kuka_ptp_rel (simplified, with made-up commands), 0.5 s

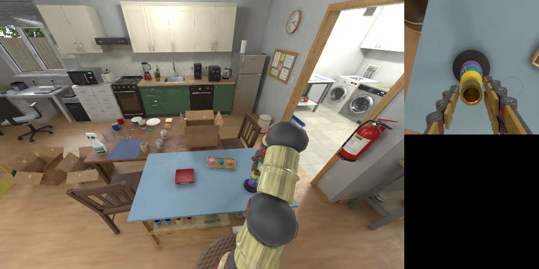R joints 58 23 28 83 1 45 38, 360 -520 195, 0 0 -100, 99 -11 0, 40. Torso joints 334. Base. Camera 49 139 1000, 67 -42 -61, -53 -85 0

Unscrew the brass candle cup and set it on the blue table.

PTP_REL {A1 -0.19, A2 0.09, A3 0.04, A4 -0.16, A5 -0.63, A6 0.21, A7 60.63}
